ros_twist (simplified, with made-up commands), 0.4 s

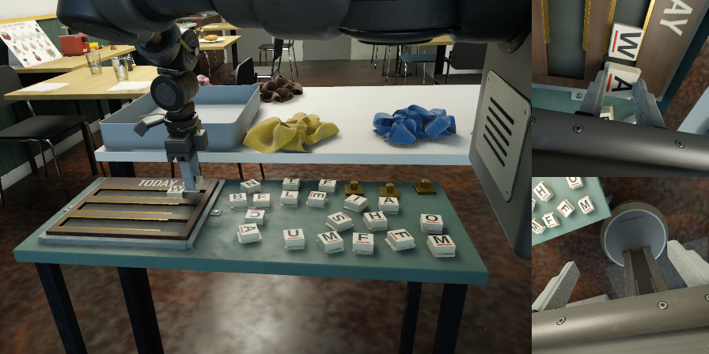R 315 42 330, 0 0 -100, 0 -100 0, 110. L 457 651 59, 12 1 -99, 99 11 12, 33. Base. Camera -294 274 437, 87 24 -42, 25 -97 -5

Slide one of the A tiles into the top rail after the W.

right_twist: {linear: {x: 0.000, y: 0.000, z: 0.000}, angular: {x: 0.00, y: 0.00, z: 0.00}}
right_gripper: {position: 0.110}
left_twist: {linear: {x: -0.001, y: -0.001, z: -0.029}, angular: {x: 0.00, y: 0.00, z: 0.00}}
left_gripper: {position: 0.000}
cmd_vel: {linear: {x: 0.000, y: 0.000}, angular: {z: 0.000}}
